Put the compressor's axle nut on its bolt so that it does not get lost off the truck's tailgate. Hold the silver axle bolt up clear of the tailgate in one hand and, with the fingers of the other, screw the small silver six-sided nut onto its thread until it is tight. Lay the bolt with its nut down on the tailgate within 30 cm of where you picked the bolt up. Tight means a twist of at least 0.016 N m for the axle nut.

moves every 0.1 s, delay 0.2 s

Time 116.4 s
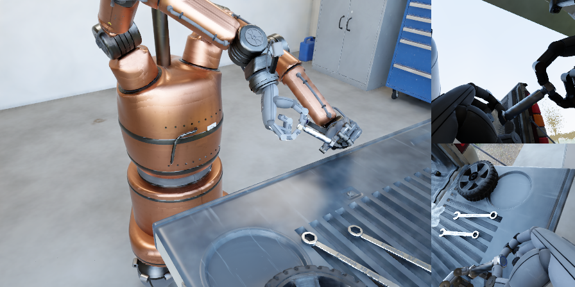C531 R544588406586538467450573453006t514525590i515550591m505538553r492535548e452521456 L557592399441509420463585537007t515475591i515448591m505462552r492464547e539577499

R501500502546520483500
R501500502546520483500
R500500501546520483500
R500500501543518484500
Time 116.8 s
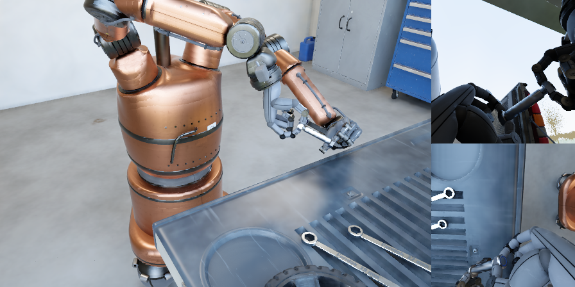C531 R545588407586538467469592525006t514525590i515550591m505538553r492536547e446531448 L557592399441509420463585537007t515475591i515448591m505462552r492464547e539577499

R500499500527511490500e492526489
hold
hold
R500500502500500500500
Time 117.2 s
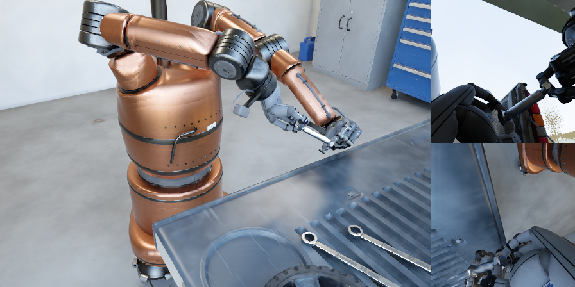C531 R545588407586539467495571570006t514525590i515550591m505538553r492536547e442544442 L557592399441509420463585537007t515475591i515448591m505462552r492464547e539577499

R500500501
Rt501505498i501494497
Rt500502499i500498499
Rt500499500i500501500 Lt502492497
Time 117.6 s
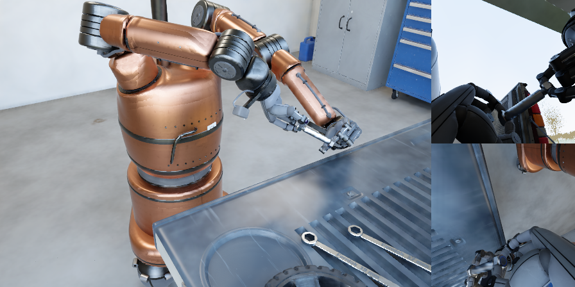C531 R545588407586539467495571571006t514525590i515550591m505538553r492536547e441544441 L557592399441509420463585537007t515475591i515448591m505462552r492464547e539577499

Rt500496500i500503500
Rt500494500i500505500
Rt499493500i499508500m500499504r500499504
Rm500499506
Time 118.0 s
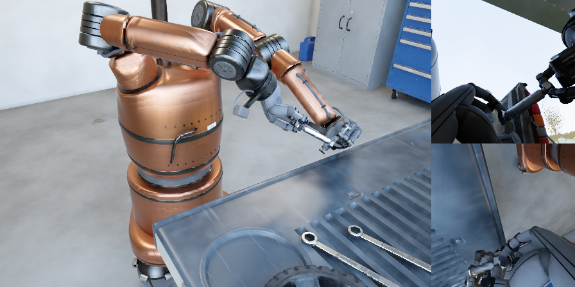C531 R545588407586539467495571571010t515523591i515552591m505538553r492536547e441544441 L557592399441509420463585537007t515475590i515448591m505462552r492464547e539577499

Rt499498500m500499507r500500505
Rt500502500i499501500m500500505r500499505
Rm500500504
R499499501498499500500
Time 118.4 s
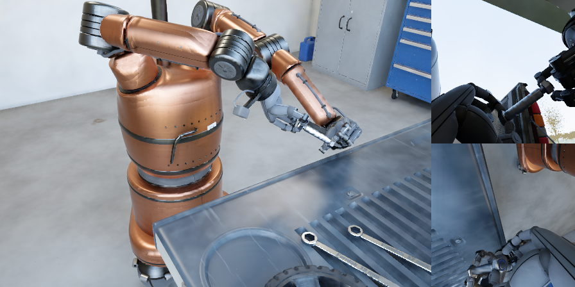C531 R545588407586539467495571571018t514517591i514560592m505536559r492535552e441544441 L557592399441509420463585537007t515475590i515448591m505462552r492464547e539577499

R495498502490495503500r500500501
R491497503479491508500
R491496504466485512500
R494497503456480515500
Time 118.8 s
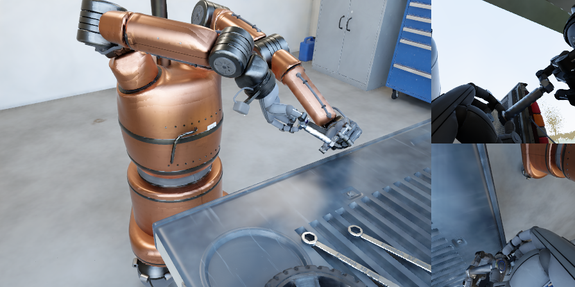C531 R544588408586538468489577563016t514519591i514559592m505536562r492534555e441543442 L557592399441509420463585537007t515475590i515448591m505462552r492464547e539577499

R496499501452479517500
R498499499451479517500
R499499499452479517500
R499500499454480517500
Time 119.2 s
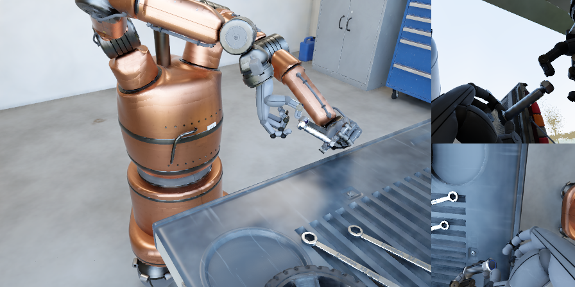C531 R541587408587538468459591497016t514520591i514559592m505536562r492534555e442528448 L557592399441509420463585537007t515475590i515448591m505462552r492464547e539577499

R499499498455480516500
R499499498454480516500
R500498498453480516500
R501498499452479516500 Lt501491497
